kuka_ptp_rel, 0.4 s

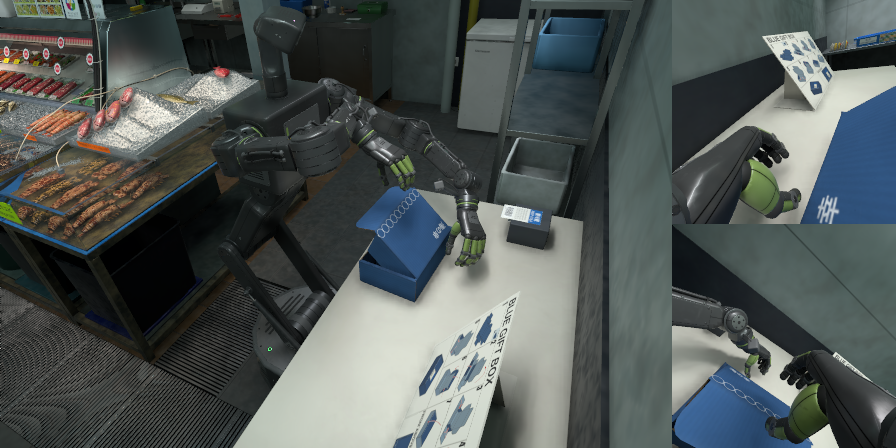R joints 108 12 -94 127 59 -100 113, 390 25 270, 21 -1 -98, 98 0 21, 55, tips 15 12 125, 21 81 125, 4 82 125, -13 82 122, -28 84 109. L joints 59 28 -68 69 97 -43 -14, 570 34 66, -18 -42 -89, -75 65 -16, 45, tips 15 -17 124, 21 -77 125, 4 -77 126, -13 -78 122, -28 -79 109. Torso joints 437. Base. Camera 813 -859 870, -47 65 -60, 84 54 -7

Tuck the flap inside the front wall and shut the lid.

R: PTP_REL {A1 -1.07, A2 -0.72, A3 -1.46, A4 1.05, A5 -2.15, A6 -0.27, A7 1.56}
R: GRIP(54.5)
L: PTP_REL {A1 -0.05, A2 0.32, A3 -0.09, A4 0.62, A5 -0.19, A6 0.12, A7 0.43}
L: GRIP(45.4)
